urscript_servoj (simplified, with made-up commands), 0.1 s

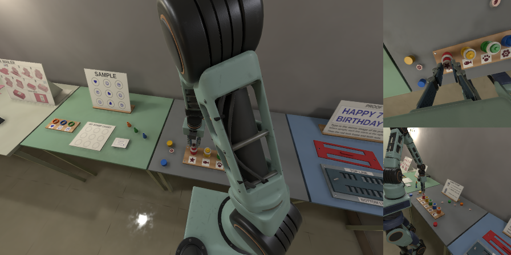R joints -53 32 -22 127 28 25 8, 345 206 122, 1 0 -100, 1 -100 0, 26. Torso joints 405. Base. Camera -9 149 771, 57 11 -81, 19 -98 0
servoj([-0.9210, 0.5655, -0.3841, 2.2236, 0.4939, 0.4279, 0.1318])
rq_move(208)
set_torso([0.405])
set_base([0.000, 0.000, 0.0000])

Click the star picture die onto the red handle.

servoj([-0.9095, 0.5715, -0.3748, 2.2222, 0.4998, 0.4228, 0.1231])
rq_move(255)
